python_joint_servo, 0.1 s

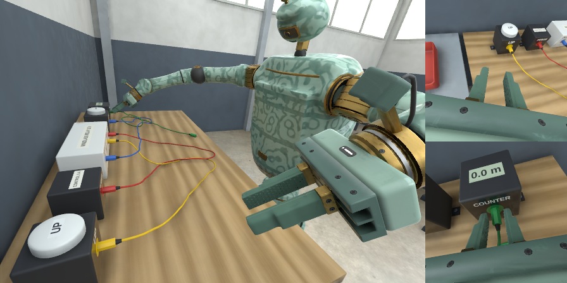R joints 94 56 -107 47 -59 25 -36, 707 -566 60, 79 0 -61, 0 -100 1, 26. L joints 120 93 -102 111 -94 50 -22, 529 425 216, 75 -33 -58, -40 -91 1, 26. Torso joints 281. Base. Camera 656 555 369, -40 -82 -40, -91 39 10
right.servo_j([1.637, 0.978, -1.871, 0.813, -1.022, 0.433, -0.636])
right.gripper.move(0.026)
left.servo_j([2.089, 1.626, -1.785, 1.936, -1.643, 0.875, -0.378])
left.gripper.move(0.026)
torso.move(0.281)
base.move(0.000, 0.000, 0.000)

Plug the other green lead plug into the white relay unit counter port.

right.servo_j([1.658, 0.998, -1.885, 0.848, -1.038, 0.434, -0.622])
left.servo_j([2.090, 1.628, -1.785, 1.937, -1.644, 0.876, -0.378])
